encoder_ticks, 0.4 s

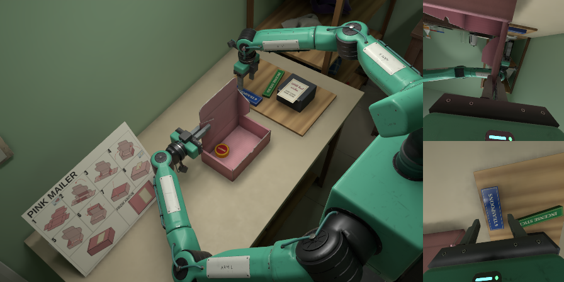R joints 86 29 -103 54 -84 75 -160, 768 -292 98, 1 1 -100, 8 -100 -1, 64. L joints 46 26 -49 71 137 -58 92, 678 28 179, 2 -100 0, 100 2 0, 7. Torso joints 672. Base. Camera 11 596 1253, 45 -40 -80, -72 -69 -6
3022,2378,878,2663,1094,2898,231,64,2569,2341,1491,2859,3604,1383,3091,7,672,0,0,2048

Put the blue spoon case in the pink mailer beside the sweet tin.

2955,2347,877,2600,1083,2844,204,64,2570,2342,1490,2859,3603,1383,3093,0,672,0,0,2048
